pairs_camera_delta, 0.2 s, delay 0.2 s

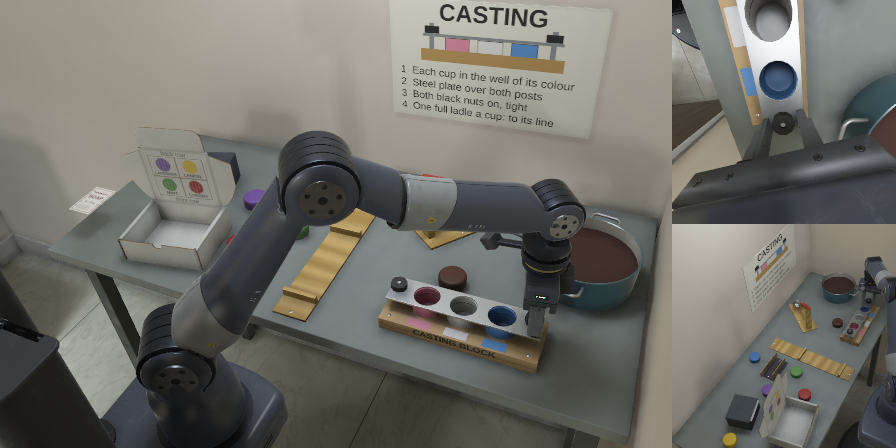R 324 153 968, 10 77 63, 28 -62 73, 37. Base. Camera 824, -10 -77 -62

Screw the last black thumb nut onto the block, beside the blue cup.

position x=-1 y=+0 z=-1 rotation rx=-0.2 ry=-0.8 rz=-0.7 grip=-19 | base forward=+0 left=+0 turn_left=+0.0
